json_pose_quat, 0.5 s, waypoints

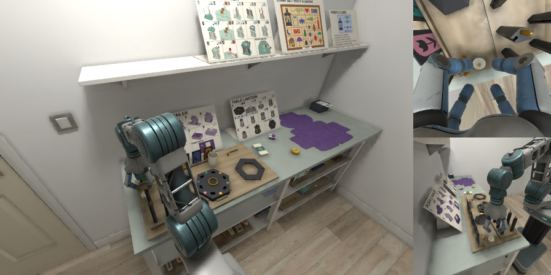R 587 -2 138, -1 0 -100, -25 97 0, 52, tips 0 -35 157, 37 0 157, 0 37 157, -37 0 157. Base. Camera 8 108 751, 63 -52 -58, -64 -77 0
{"arm": {"position": [0.587, -0.002, 0.138], "rotation": [0.004, 0.128, -0.992, -0.001], "gripper": 0.052, "thumb": [0.000, -0.035, 0.157], "index": [0.037, 0.000, 0.157], "middle": [0.000, 0.037, 0.157], "ring": [-0.037, 0.000, 0.157]}, "base": [0.000, 0.000, 0.000]}

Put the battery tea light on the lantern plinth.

{"arm": {"position": [0.601, 0.007, 0.070], "rotation": [0.001, 0.212, -0.977, -0.003], "thumb": [0.000, -0.036, 0.157], "index": [0.036, 0.000, 0.157], "middle": [0.000, 0.036, 0.157], "ring": [-0.036, 0.000, 0.157]}}
